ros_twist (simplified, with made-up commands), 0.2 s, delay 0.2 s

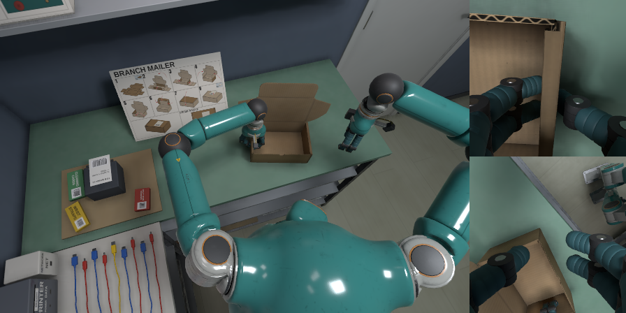R 391 -168 265, 0 0 -100, -94 34 0, 31, tips 0 -24 145, 12 23 147, -12 24 147. L 493 117 46, 0 0 -100, -1 100 0, 3, tips 0 10 144, 12 -10 146, -12 -10 145. Base. Camera -36 192 959, 46 -1 -89, 2 -100 1

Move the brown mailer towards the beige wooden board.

right_twist: {linear: {x: 0.000, y: 0.000, z: 0.000}, angular: {x: 0.00, y: 0.00, z: 0.00}}
right_gripper: {position: 0.031}
right_thumb: {thumb_x: 0.000, thumb_y: 0.000, thumb_z: 0.000}
right_index: {index_x: 0.000, index_y: 0.000, index_z: 0.000}
right_middle: {middle_x: 0.000, middle_y: 0.000, middle_z: 0.000}
left_twist: {linear: {x: 0.000, y: 0.000, z: 0.000}, angular: {x: 0.00, y: 0.00, z: 0.00}}
left_gripper: {position: 0.000}
left_thumb: {thumb_x: 0.000, thumb_y: 0.000, thumb_z: 0.000}
left_index: {index_x: 0.000, index_y: 0.000, index_z: 0.000}
left_middle: {middle_x: 0.000, middle_y: 0.000, middle_z: 0.000}
cmd_vel: {linear: {x: -0.009, y: 0.114}, angular: {z: -0.12}}
